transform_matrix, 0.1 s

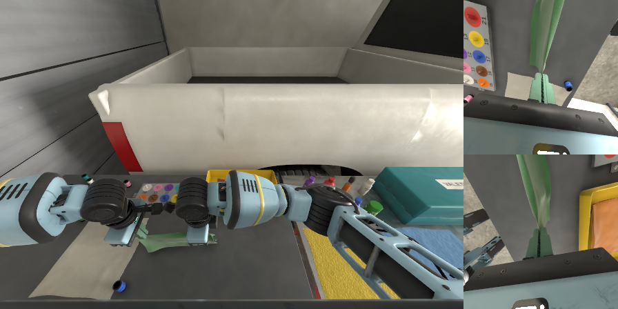R 333 84 136, 6 0 -100, 100 0 6, 2. L 332 278 136, 7 1 -100, -100 2 -7, 2. Base. Head 0 40. Camera 121 0 635, 77 0 -64, 0 -100 0
right matrix: -0.001 0.998 0.064 0.333 1.000 0.001 -0.003 0.084 -0.003 0.064 -0.998 0.136; gripper: 0.002
left matrix: -0.015 -0.997 0.074 0.332 -1.000 0.016 0.014 0.278 -0.015 -0.074 -0.997 0.136; gripper: 0.002
base: 0.000 0.000 0.000
head: -0.001 0.697

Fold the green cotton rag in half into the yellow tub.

right matrix: -0.001 0.994 0.107 0.346 1.000 0.001 -0.003 0.075 -0.003 0.107 -0.994 0.161; gripper: 0.000
left matrix: -0.006 -0.993 0.118 0.345 -1.000 0.008 0.014 0.268 -0.015 -0.118 -0.993 0.161; gripper: 0.001
head: -0.003 0.697
